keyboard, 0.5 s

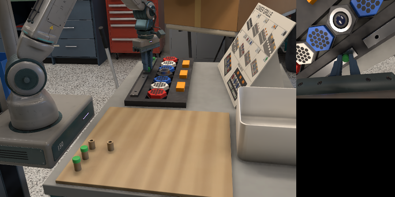R -21 403 1230, 1 100 0, -67 1 -74, 16. Camera 1276, -2 41 91, 100 5 0

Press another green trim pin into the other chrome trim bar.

> a1 r5 s4 z11
